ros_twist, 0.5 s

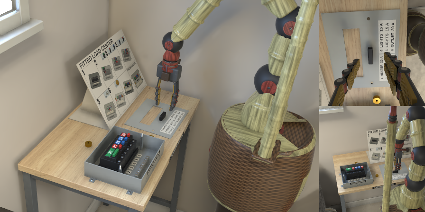R 432 12 85, 0 0 -100, -100 -7 0, 55. Camera -97 1357 975, 32 -78 -53, -90 -43 10

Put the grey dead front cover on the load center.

twist: {linear: {x: 0.003, y: 0.002, z: -0.044}, angular: {x: 0.00, y: 0.00, z: 0.00}}
gripper: {position: 0.035}
